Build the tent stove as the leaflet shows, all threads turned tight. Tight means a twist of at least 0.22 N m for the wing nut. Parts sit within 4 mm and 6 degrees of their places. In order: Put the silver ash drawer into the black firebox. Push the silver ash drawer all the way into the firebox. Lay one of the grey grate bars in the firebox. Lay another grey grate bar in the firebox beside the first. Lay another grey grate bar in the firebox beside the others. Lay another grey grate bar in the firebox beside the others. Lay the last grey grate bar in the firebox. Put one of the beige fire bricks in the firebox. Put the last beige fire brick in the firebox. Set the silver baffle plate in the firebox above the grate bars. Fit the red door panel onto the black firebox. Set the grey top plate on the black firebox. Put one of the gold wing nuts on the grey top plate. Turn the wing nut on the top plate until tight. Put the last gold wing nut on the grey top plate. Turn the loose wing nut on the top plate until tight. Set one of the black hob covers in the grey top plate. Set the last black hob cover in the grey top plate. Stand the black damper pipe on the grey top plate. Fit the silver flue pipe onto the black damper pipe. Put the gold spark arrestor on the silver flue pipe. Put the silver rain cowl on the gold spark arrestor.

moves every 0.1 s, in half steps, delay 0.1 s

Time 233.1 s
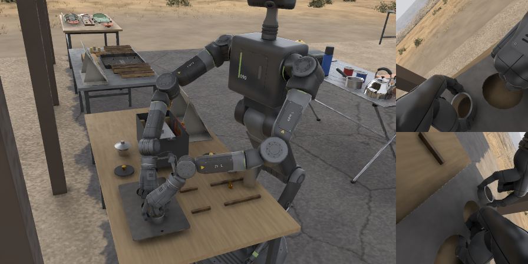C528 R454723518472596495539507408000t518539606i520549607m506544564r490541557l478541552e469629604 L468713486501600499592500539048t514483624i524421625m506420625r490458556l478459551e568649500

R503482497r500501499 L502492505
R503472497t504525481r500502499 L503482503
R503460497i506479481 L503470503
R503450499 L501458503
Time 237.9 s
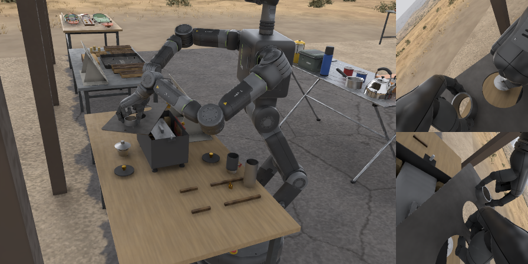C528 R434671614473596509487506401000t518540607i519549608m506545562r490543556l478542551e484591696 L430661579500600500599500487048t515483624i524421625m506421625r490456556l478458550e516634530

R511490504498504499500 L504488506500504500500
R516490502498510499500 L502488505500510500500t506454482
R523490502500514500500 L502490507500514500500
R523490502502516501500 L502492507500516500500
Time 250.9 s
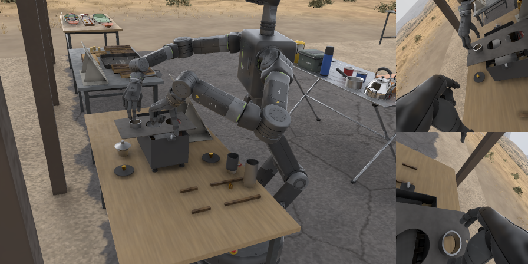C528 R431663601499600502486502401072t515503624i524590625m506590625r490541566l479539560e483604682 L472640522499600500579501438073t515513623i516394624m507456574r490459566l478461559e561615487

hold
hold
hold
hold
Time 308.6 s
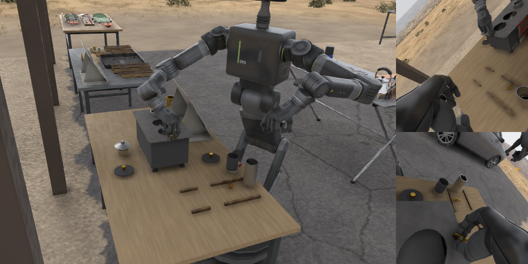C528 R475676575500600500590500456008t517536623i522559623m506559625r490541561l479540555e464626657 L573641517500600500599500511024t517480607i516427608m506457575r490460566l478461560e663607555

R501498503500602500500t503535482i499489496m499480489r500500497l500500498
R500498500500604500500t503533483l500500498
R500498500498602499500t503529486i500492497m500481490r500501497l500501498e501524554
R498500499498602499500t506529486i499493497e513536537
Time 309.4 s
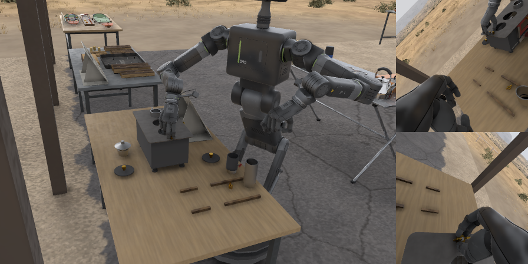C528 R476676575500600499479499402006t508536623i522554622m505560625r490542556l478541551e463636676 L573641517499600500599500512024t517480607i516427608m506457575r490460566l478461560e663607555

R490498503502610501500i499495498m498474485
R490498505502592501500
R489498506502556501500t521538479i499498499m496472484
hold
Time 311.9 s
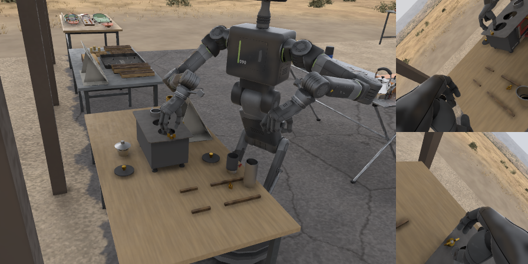C528 R475666575500600499422499438034t515522624i524571625m506572625r490540566l478540559e472642664 L573641517500600500599500511024t517480607i516427608m506457575r490460566l478461560e663607555

hold
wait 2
Lt500501503i500497505m500500503
Lt502508512i501488514m499496520
Lt501519517i501476516m499479540
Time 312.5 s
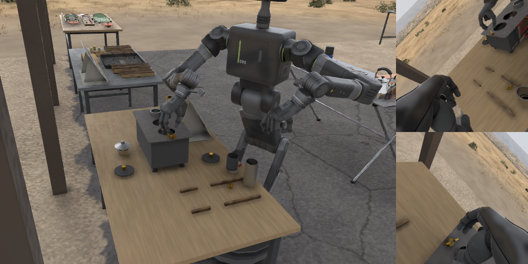C528 R475666575500600500422500438034t515522624i524571625m506572625r490540566l479539560e472642663 L573641517500600500599500511026t517481609i516424612m506457577r490460566l478461560e663607555

Lt501527512i504474509m500447543
Lt500523504m501448527
Lt497511500i503496501m501462508
Lt497505499i504498500m501483500
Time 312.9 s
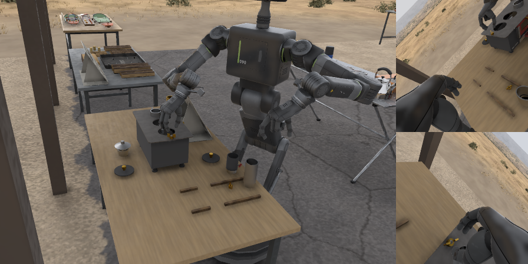C528 R475666575500600500422500438034t515522624i524571625m506572625r490540566l479539560e472642663 L573641517500600500599500511095t518510624i520395624m506405626r490460566l478461560e663607555

hold
R498498506500498500500 L499500504t499497501i502502501m500502500
R485488522500488500500 L485526516501502498500t500491501i501508501m500510500
R471478542500476500500e464480555 L471558530499506497500t500489501i500512501m500512500
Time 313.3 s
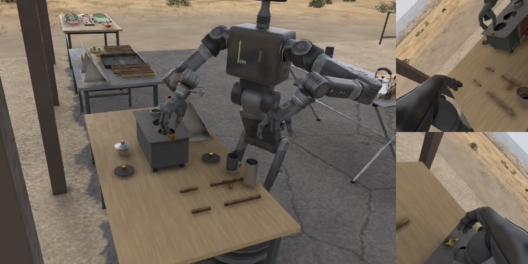C528 R475666575500600500422500437034t515522624i524571625m506572625r490540566l479539560e472641664 L573641517500600500599500512096t515510624i524396625m506397625r490460566l478461560e663607555

R458468559500468500500 L459582540500508496500t500488500i500511500m500512500
R454466564500464500500 L455590545t500489500i500510500m500512500
R453464565501462498500 L455592545499504497500t500488500i500510500m500512500
R454466564501460498500 L455594543499504497500t500487500i500510500m500512500
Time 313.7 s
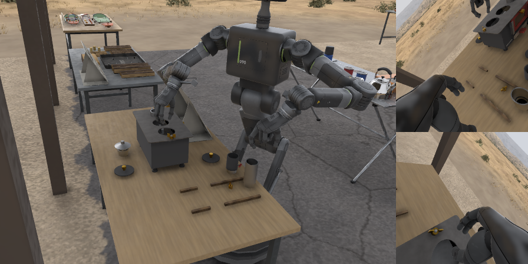C528 R466660586499600500438499422034t515522624i524571625m506572625r490540566l479539560e464637676 L565657524502600501600498508067t515495624i524412626m506413625r490460566l478461560e659613554

R453464565500460500500 L456594541t500488500i500510500m500512500
R453464565498462499500 L455596543500504500500t500490500i500511500m500505500
R453464565500462500500 L457596545498504499500t500498500i500505500m500505500
R455466566501462498500 L457594545499506497500t500498500i500504500
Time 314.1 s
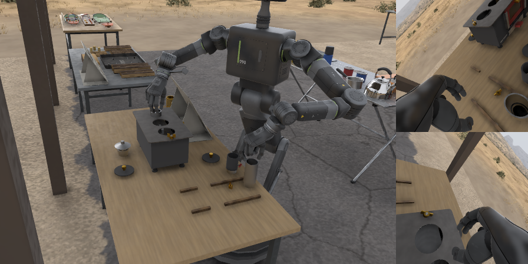C528 R457653598500600500460499408034t515522624i524571625m506572625r490540566l479539560e458629694 L556676532503600501600497505040t515481625i524425626m506425625r490460566l478461560e653623555

R453466565500460500500 L457594544499506497500t500498499i500503499m500502499
R453464565500460500500 L459592544499506497500t501487497i499509498m500506498r500500498l501499498
R454464564500462500500 L466584543500508496500t499500500i500501500m500501500r499500500l501500500
R456464562500462500500 L470570540500508496500t500493499i500503499m500504499r500500499l500500499
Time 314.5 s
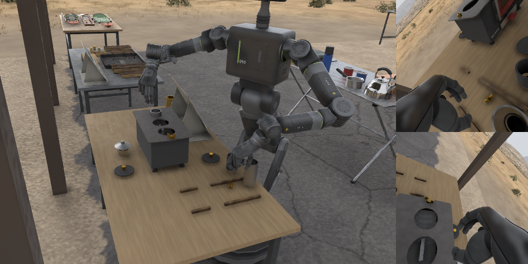C528 R448647610500600500486500401034t515522624i524571625m506572625r490540566l479539560e456620708 L548695540505600500600495501028t516474623i523432624m506431624r490460565l479461559e645633557

R457466561500462500500 L479558533500508496500t499504501i501496501m500497501r500500501l500500501
R461468556500466500500 L482550530500508496500t500503501
R475478537501478498500 L486540525500510496500
L488534525500510496500i500499500
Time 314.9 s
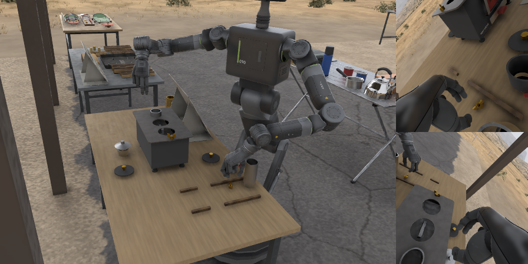C528 R439641622500600499509499400034t515522624i524571625m506572625r490540566l479539560e456613717 L543706547509600500599491495034t515477624i524429626m506428625r490460566l479461559e638640559

L493522517
hold
hold
hold
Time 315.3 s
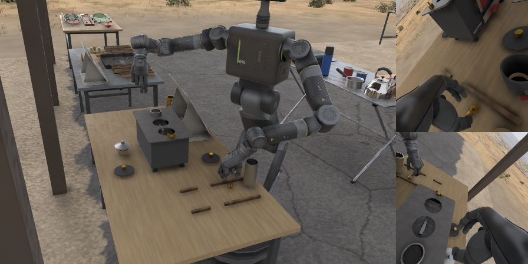C528 R439640622501600500511500401034t515522624i524571625m506572625r490540566l479539560e456612717 L542710549511599499599489491035t515478624i524428625m506428625r490460566l479461560e635643560

hold
hold
R503498499 L503498499
R505498498 L504498500
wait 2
R502498501
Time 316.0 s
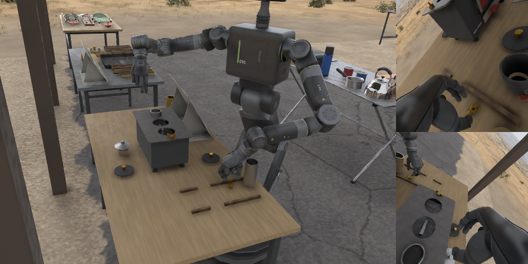C528 R439640622501600500511500401034t515522624i524571625m506572625r490540566l479539560e456612717 L542710549511599499599489491035t515478624i524428625m506428625r490460566l479461560e635642560

hold
L502500501
L503514499500496500500
L503530499500492500500
L503542499500490500500e494512510
L502544501500492500500e492512510
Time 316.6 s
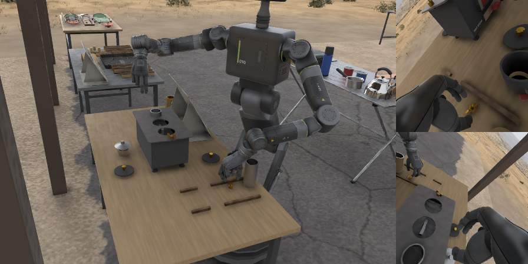C528 R439640622501600500511500401034t515522624i524571625m506572625r490540566l479539560e456612717 L542713549511599499599489494035t515478624i524428625m506428625r490460566l479461560e635643561

L503540499
L502534501
L502520501
hold
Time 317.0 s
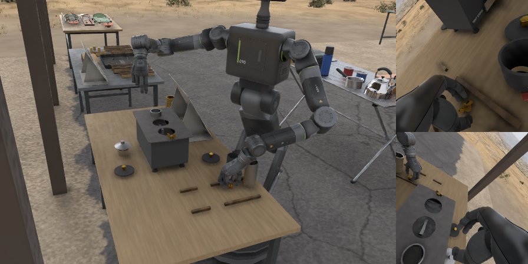C528 R439640622501600500511500401034t515522624i524571625m506572625r490540566l479539560e456612717 L543721549511599500599489497035t515478624i524428625m506428625r490460566l479461560e633646563

hold
Lt500497500i500501500m500502500
Lt500494500i500504500m500505500
hold
Lt500495500i500504500m500505500
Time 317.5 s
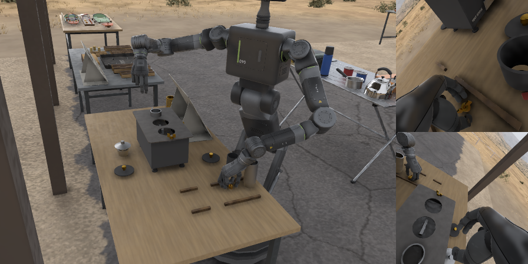C528 R439640622501600500511500401034t515522624i524571625m506572625r490540566l479539560e456612717 L542722549510599500599490497031t515475624i524430625m506430625r490460566l479461560e633646563

Lt500496500i500504500m500505500
Lt500496500i500505500m500505500
Lt500496500i500505500m500505500
Lt500496500i500505500m500505500
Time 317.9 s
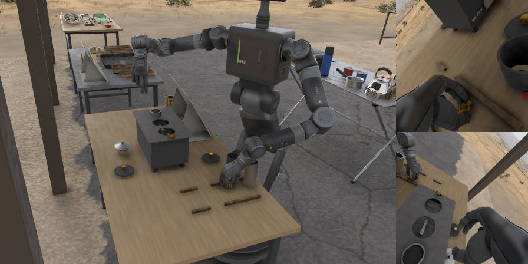C528 R439640622501600500511500401034t515522624i524571625m506572625r490540566l479539560e456612717 L542722549511599500599489497019t515470625i524435625m506437625r490460566l479461560e633646563

Lt500495500i500505500m500505500
Lt499500500i500505500m501500500
Li500505500
Lt500493498i499502499m500504498
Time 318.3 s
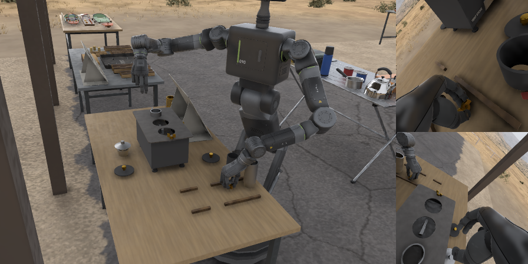C528 R439640622501600500511500401034t515522624i524571625m506572625r490540566l479539560e456612717 L542722549511599500599489497012t515467625i524440626m506441626r490460566l479461560e633646563

Lt502484495i499504498m499507497r500500497l500500498
Lt503479493i498506497m499509496l501500497
Lt502481494r500500497
L501494498t502483494i498508497r500500497l501499497
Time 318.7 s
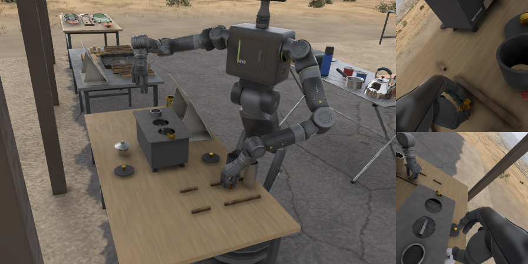C528 R439640622501600500511500401034t515522624i524571625m506572625r490540566l479539560e456612717 L543722549511599500599489497009t515465624i524441625m506441625r490460564l479461558e633646563

L501488498r500500497
L501474498m500509496r500500497l500500498
L500460500r500499497l500500498
L500440500
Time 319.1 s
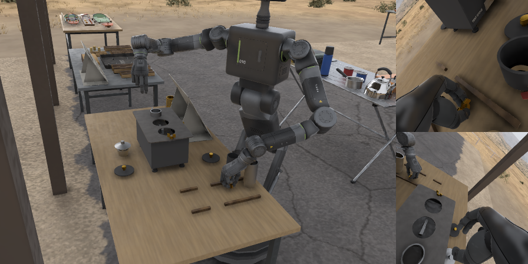C528 R439640622501600500511500401034t515522624i524571625m506572625r490540566l479539560e456612717 L543720549511599500599489497009t516464624i523440625m506441625r490460560l479460555e633645563

L500420500t501484494r500499497l500499498
L502400501
L502390501
L502380501r500499499l500499499
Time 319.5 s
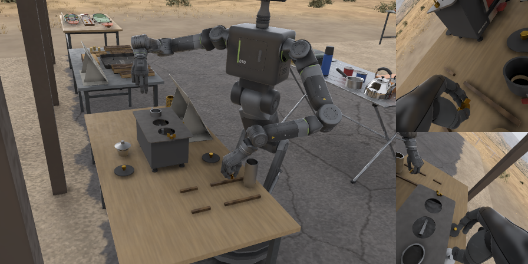C528 R439640622501600500511500401034t515522624i524571625m506572625r490540566l479539560e456612717 L543706549511599500599489497009t516464624i523440625m506441625r490459557l478459552e637641559

L502380501500500500500
L500376500
L500380500t500484494r499499499
L500376500
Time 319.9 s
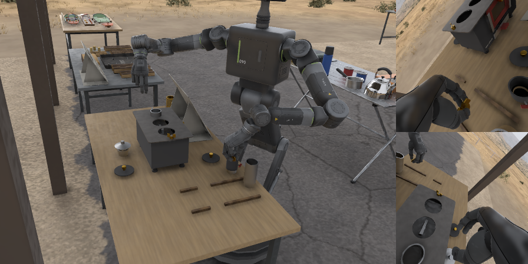C528 R439640622501600500511500401034t515522624i524571625m506572625r490540566l479539560e456612717 L543683549511599499599489497009t516464624i523440625m506441625r490458556l478458551e639633555

L502380501
L502392501
L502410501
L502444501
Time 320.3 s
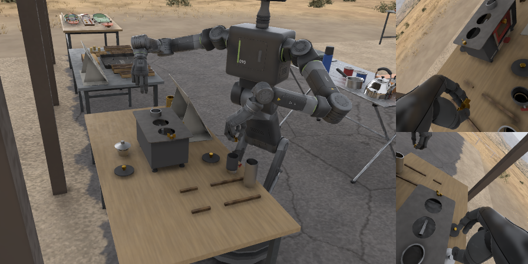C528 R439640622501600500511500401034t515522624i524571625m506572625r490540566l479539560e456612717 L542660549510599499599490497009t515464624i523440625m506441625r490457556l478458551e637626550

L502474501
hold
hold
hold
hold
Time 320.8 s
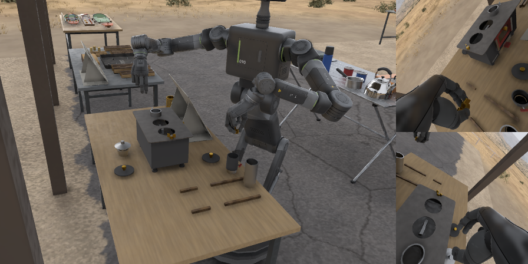C528 R439640622501600500511500401034t515522624i524571625m506572625r490540566l479539560e456612717 L543653549511599499599489497009t515464624i523440625m506441625r490457556l478458551e636623548

B500500498
B501499492
B502498483
B503497473
B504496463
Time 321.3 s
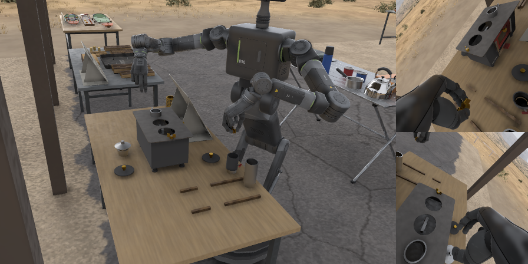C528 R438640626500600500508500400034t515522624i524571625m506572625r490540566l479539560e457612720 L539653550511599499599489494009t515464624i523440625m506441625r490457556l478458551e633623547

Lt500485495 B505495454
B507494445
B507493437
B508493431
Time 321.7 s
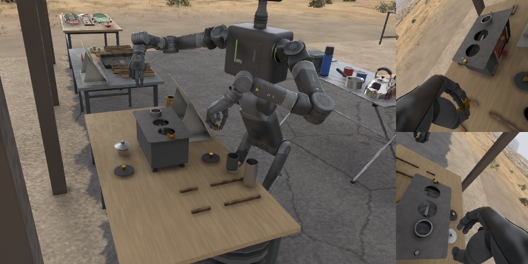C528 R431640645500600500494500400034t515522624i524571625m506572625r490540566l479539560e462612734 L521653556510599498598489481009t515465624i523440625m506441625r490457556l478458551e616623540

B508492426
B509491421
B509490418
B509490414
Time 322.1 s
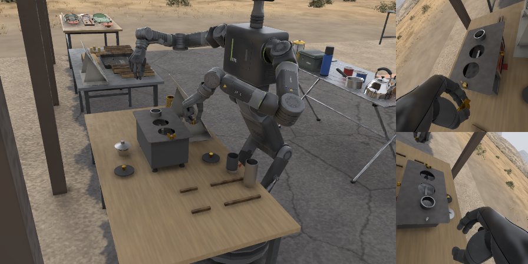C528 R427640676500600500473500404034t515522624i524571625m506572625r490540566l479539560e476612755 L496653570510599496591489460009t515465624i523440625m506441625r490457556l478458551e586623534

B509490413
B509491415
B509491416
B509491418
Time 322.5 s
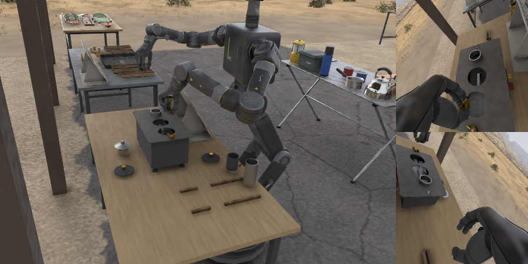C528 R431640712500600499450500413034t515522624i524571625m506572625r490540566l479539560e497612776 L471653592509599493579489439009t515465624i523440625m506441625r490457556l478458551e550623535

B509491422
B508492427
B507493432
B507493440
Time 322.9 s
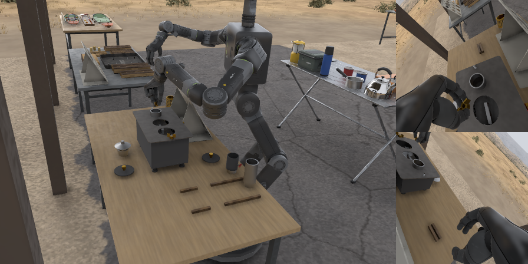C528 R441641742500600499432500426034t515522624i524571625m506572625r490540566l479539560e521612790 L454653616507599491563489423009t515465624i523440625m506441625r490457556l478458551e518623543

R503496497502498501500 B506494448
B505495456
B504497465
B503497475
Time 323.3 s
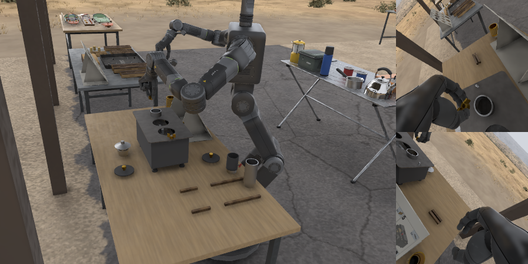C528 R451641760500600500423500436034t515522624i524571625m506572625r490540566l479539560e538612797 L446653634506599490552489415009t515465624i523440625m506441625r490457556l478458551e498623553

B502498485
hold
hold
hold
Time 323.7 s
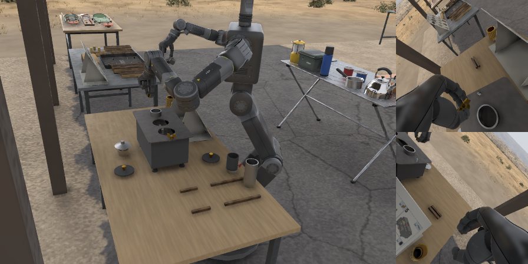C528 R454640765500600500421500439034t515522624i524571625m506572625r490540566l479539560e544612798 L444653639505599490548489413009t515465624i523440625m506441625r490457556l478458551e491623557

hold
hold
R503498499
hold
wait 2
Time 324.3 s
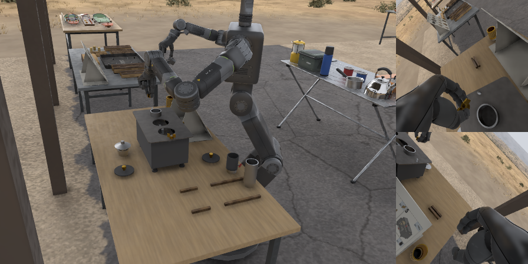C528 R454640764500600500421500439034t515522624i524571625m506572625r490540566l479539560e544612798 L444653638505599490549489413009t515465624i523440625m506441625r490457556l478458551e491623557

L501504503500488500500
L501508509500474500500
L503512514499464502500
L502514516499460502500
L502514516499460502500
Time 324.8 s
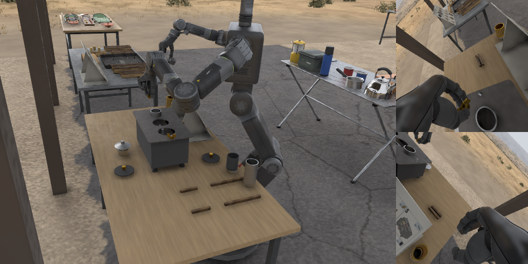C528 R454640764500600500421500439034t515522624i524571625m506572625r490540566l479539560e544612798 L444655640506599491560489421009t515465624i523440625m506441625r490457556l478458551e491625558

L501514513499460502500t500485495i499508497m499510495
L501514513499460502500
L501514513499460502500
L501514515499460502500
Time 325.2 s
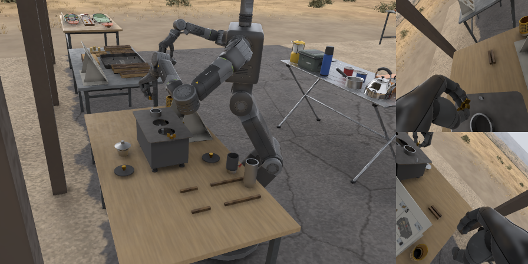C528 R454640764500600500421500439034t515522624i524571625m506572625r490540566l479539560e544612798 L444658643508599492579489440009t515465624i524441625m506441625r490457556l478458551e490628562

L501514515498460499500
L501514513498460499500
L501514513499462502500
L503516514499462502500
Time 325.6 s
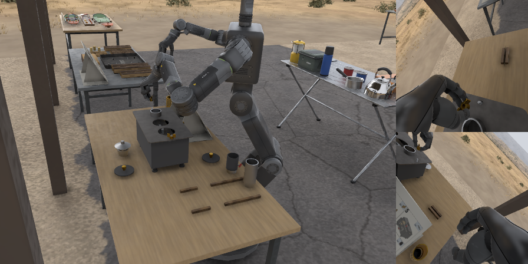C528 R454640764500600500421500439034t515522624i524571625m506572625r490540566l479539560e544612798 L444661646509599494592489463009t515465624i524441625m506441625r490457556l478458551e488633568

L503516514499460502500
L501514513497460501500
L501514513499460502500
L501514513500462500500
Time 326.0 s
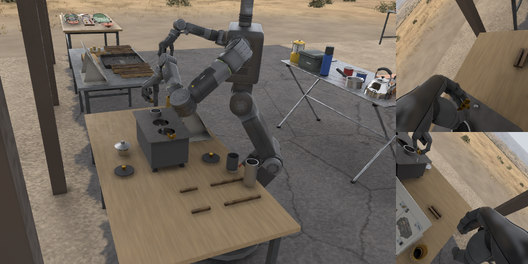C528 R454640764500600500421500439034t515522624i524571625m506572625r490540566l479539560e544612798 L444664649510599496599490489009t515465624i524441625m506441625r490457556l478458551e487637576

L502512511500466500500
L502506507498478499500
L502502501
hold
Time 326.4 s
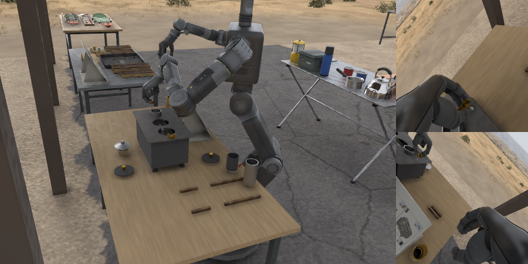C528 R454640765500600500421500439034t515522624i524571625m506572625r490540566l479539560e544612798 L445667652511599498599490511009t515465624i524441625m506441625r490457556l478458551e486641583

hold
hold
L501508496497500501500
L503516497495500502500e499498497
L503522497495500502500
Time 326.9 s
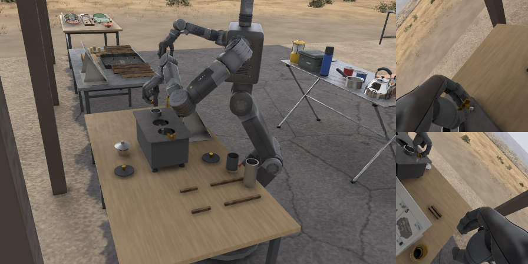C528 R454640764500600500421500439034t515522624i524571625m506572625r490540566l479539560e544612798 L444668652510599497599490512009t515465624i524441625m506441625r490457556l478458551e486641584

L501518496497500503500
L501516496497500501500
L501512496
hold
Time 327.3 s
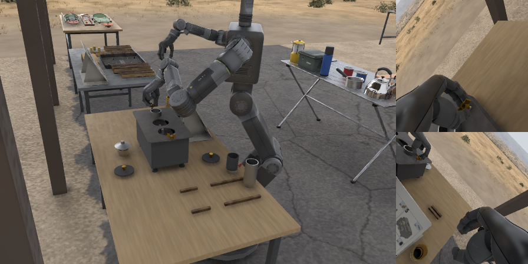C528 R454640764500600500421500439034t515522624i524571625m506572625r490540566l479539560e544612798 L445672651509599494599492512009t515465624i524441625m506441625r490457556l478458551e486641583

hold
L501502498
hold
hold
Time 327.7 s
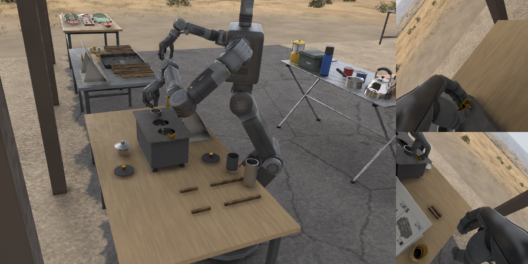C528 R454640764500600500421500439034t515522624i524571625m506572625r490540566l479539560e544612798 L445672651509599494599492512009t515465624i524441625m506442624r490457556l478458551e487642583

L499502497
L500502496
hold
L502502494
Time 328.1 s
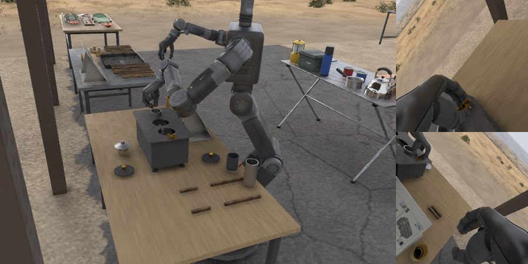C528 R454640764500600500421500439034t515522624i524571625m506572625r490540566l479539560e544612798 L444672651509599494599492512009t515465624i524441625m506442624r490457556l478458551e486642583

L504502495
L506502496
L505502498
L504502500
